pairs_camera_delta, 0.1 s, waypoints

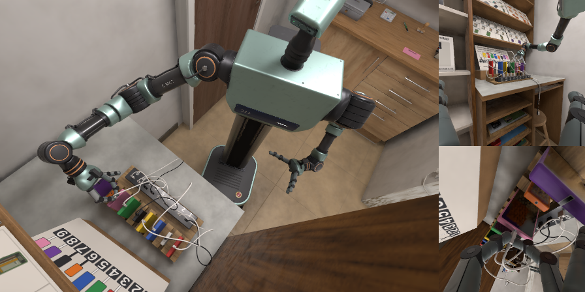R -385 180 750, 41 69 59, 1 -65 76, 47, tips 0 -9 144, 12 104 128, -12 6 144. L 276 118 985, -91 12 -40, -30 -86 42, 126, tips 0 96 132, 12 -103 128, -12 -103 128. Base. Camera 1848, 12 -42 -90

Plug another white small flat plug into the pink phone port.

R: position x=+0 y=+1 z=+5 rotation rx=+0.2 ry=+0.1 rz=+0.1 grip=-14 thumb thumb_x=+0 thumb_y=+9 thumb_z=-5 index index_x=+0 index_y=+0 index_z=+0 middle middle_x=+0 middle_y=-12 middle_z=-6 | L: position x=-1 y=+0 z=+0 thumb thumb_x=+0 thumb_y=+0 thumb_z=+0 index index_x=+0 index_y=+0 index_z=+0 middle middle_x=+0 middle_y=+0 middle_z=+0 | base forward=+0 left=+0 turn_left=+0.0
